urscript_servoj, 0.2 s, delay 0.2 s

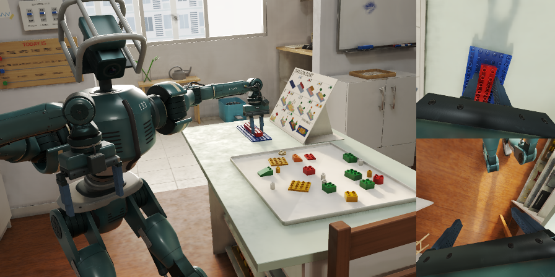R joints 122 62 -98 124 -67 98 -117, 343 -237 182, 0 0 -100, 0 100 0, 110. L joints 98 131 -92 67 -89 92 -96, 2 741 33, 11 -6 -99, -53 -85 0, 31. Torso joints 263. Base. Camera 1091 -579 558, -70 65 -31, 69 72 -7
servoj([2.1211, 1.0763, -1.7171, 2.1673, -1.1647, 1.7056, -2.0415]) # right
rq_move(0) # right
servoj([1.7029, 2.2815, -1.6039, 1.1692, -1.5526, 1.6095, -1.6692]) # left
rq_move(184) # left
set_torso([0.263])
set_base([0.000, 0.000, 0.0000])

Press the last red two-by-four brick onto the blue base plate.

servoj([2.1210, 1.0752, -1.7171, 2.1671, -1.1645, 1.7056, -2.0409]) # right
servoj([1.7069, 2.2810, -1.6138, 1.1659, -1.5527, 1.6027, -1.6715]) # left
rq_move(254) # left
